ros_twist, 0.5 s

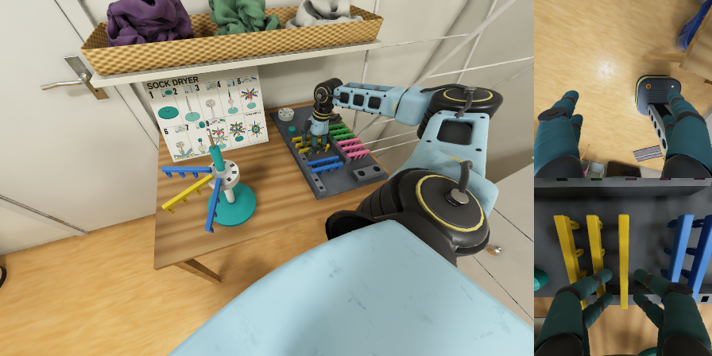R 417 -512 65, 1 5 -100, -94 34 1, 27, tips 19 -22 131, 19 22 131, -19 22 131, -19 -22 131. L 353 378 237, 0 0 -100, 0 -100 0, 112, tips 19 66 131, 19 -66 131, -19 -66 131, -19 66 131. Base. Head -38 54. Camera 110 -45 573, 46 -36 -81, -62 -79 0

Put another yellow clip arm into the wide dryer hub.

right_twist: {linear: {x: -0.001, y: 0.002, z: -0.014}, angular: {x: 0.00, y: 0.00, z: 0.00}}
right_gripper: {position: 0.020}
right_thumb: {thumb_x: 0.000, thumb_y: 0.009, thumb_z: 0.000}
right_index: {index_x: 0.000, index_y: -0.008, index_z: 0.000}
right_middle: {middle_x: 0.000, middle_y: -0.011, middle_z: 0.001}
right_ring: {ring_x: 0.000, ring_y: 0.011, ring_z: 0.001}
left_twist: {linear: {x: 0.000, y: 0.000, z: 0.000}, angular: {x: 0.00, y: 0.00, z: 0.00}}
left_gripper: {position: 0.112}
left_thumb: {thumb_x: 0.000, thumb_y: 0.000, thumb_z: 0.000}
left_index: {index_x: 0.000, index_y: 0.000, index_z: 0.000}
left_middle: {middle_x: 0.000, middle_y: 0.000, middle_z: 0.000}
left_ring: {ring_x: 0.000, ring_y: 0.000, ring_z: 0.000}
cmd_vel: {linear: {x: 0.000, y: 0.000}, angular: {z: 0.000}}
head: {pan: 0.00, tilt: 0.00}
